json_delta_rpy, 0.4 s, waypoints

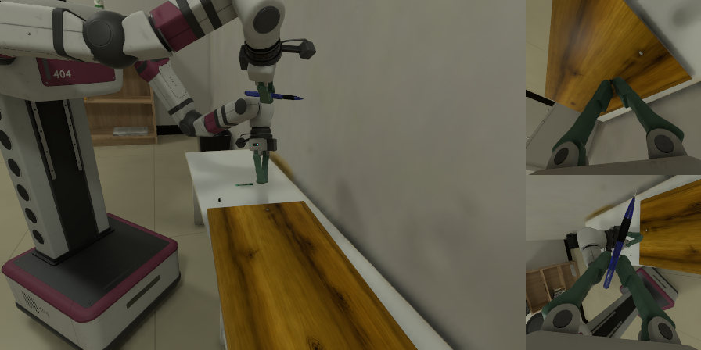R 541 135 415, -18 68 -71, 18 -68 -71, 9. L 502 239 144, 24 -27 -93, -3 96 -28, 3. Camera 798 -448 510, -36 83 -43, 90 43 7

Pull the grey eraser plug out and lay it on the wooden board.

{"right": {"position": {"x": -0.1, "y": -0.4, "z": 0.3}, "grip": 0.00}, "left": {"position": {"x": 23.4, "y": -7.7, "z": -73.3}, "rotation": {"roll": 11.9, "pitch": 12.6, "yaw": 31.4}, "grip": 0.00}}
